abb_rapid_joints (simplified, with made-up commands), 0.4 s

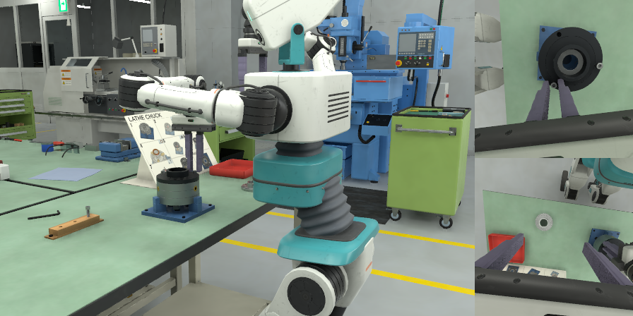R joints 144 55 -101 107 -49 112 -122, 325 -260 1172, 0 0 -100, 0 100 0, 128. L joints 98 14 -90 100 -82 91 -170, 394 0 936, 0 0 -100, 97 25 0, 19. Torso joints 323. Base. Camera -457 1191 1256, 49 -85 -20, -86 -50 0
T_ROB_R: MoveAbsJ [144.2,54.6,-100.6,107.0,-48.9,112.4,-122.1], v10, fine, tool0;
T_ROB_R: g_MoveTo 128.0;
T_ROB_L: MoveAbsJ [97.7,14.0,-90.0,99.9,-82.3,90.8,-169.7], v10, fine, tool0;
T_ROB_L: g_MoveTo 18.7;
Set_torso [323.3];
Set_base [0.0,0.0,0.0];

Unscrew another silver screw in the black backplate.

T_ROB_L: MoveAbsJ [97.2,14.1,-90.3,100.2,-82.8,90.2,-169.6], v20, fine, tool0;
T_ROB_L: g_MoveTo 0.0;
Set_base [-0.1,0.0,0.0];
